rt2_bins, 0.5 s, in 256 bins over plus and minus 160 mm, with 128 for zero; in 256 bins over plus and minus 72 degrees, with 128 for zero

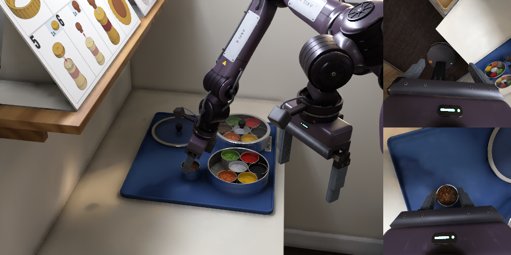R 285 -602 48, 22 -26 -94, -74 -67 0, 54. L 369 -72 397, 0 0 -100, 0 -100 0, 110. Base. Camera 880 387 908, -44 -72 -54, -86 52 1

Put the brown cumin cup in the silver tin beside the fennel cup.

0 123 131 165 128 128 129 153 128 128 128 128 128 128 0 128 128 128
